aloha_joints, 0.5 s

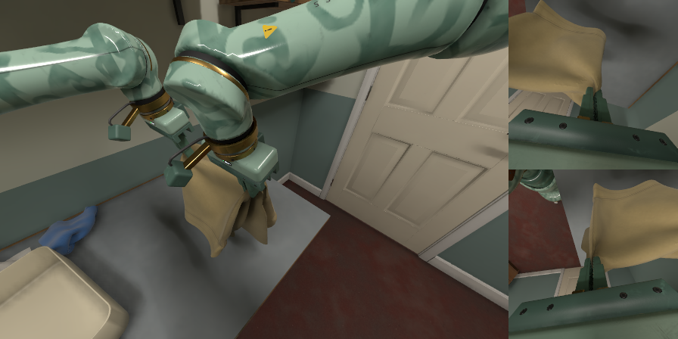R joints 136 5 -104 105 -96 99 -80, 384 7 313, 21 -16 -96, 63 78 1, 4. L joints 118 44 -95 103 132 -98 51, 509 168 314, 21 -17 -96, 62 78 -1, 4. Torso joints 329. Base. Head 0 40. Camera 155 0 555, 77 0 -64, 0 -100 0
[2.066, 0.759, -1.653, 1.792, 2.297, -1.707, 0.891, 0.03, 2.381, 0.084, -1.814, 1.827, -1.675, 1.735, -1.389, 0.03, 0.329, 0.000, 0.000, 0.000, 0.001, 0.698]

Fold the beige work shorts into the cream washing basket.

[2.160, 0.835, -1.653, 1.927, 2.242, -1.679, 1.117, 0.00, 2.470, 0.114, -1.818, 1.855, -1.718, 1.733, -1.560, 0.01, 0.330, 0.000, 0.000, 0.000, 0.001, 0.698]
